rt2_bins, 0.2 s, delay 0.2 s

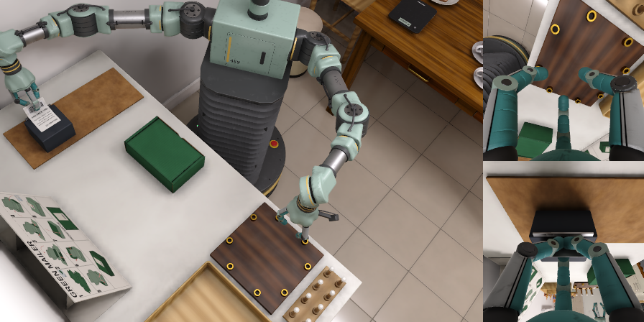R 413 -674 110, 19 30 -93, -48 86 18, 0, tips 0 -6 146, 5 3 145, -7 4 146. L 643 269 171, 1 1 -100, 89 45 2, 50, tips 0 32 147, 28 -16 146, -29 -17 147. Base. Camera 1236 69 1489, -50 -1 -86, -20 97 11

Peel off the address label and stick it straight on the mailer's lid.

0 128 128 128 128 128 128 255 128 128 128 128 128 128 128 128 128 128 128 128 128 128 128 166 128 128 128 128 128 128 128 128 128 128 128 128
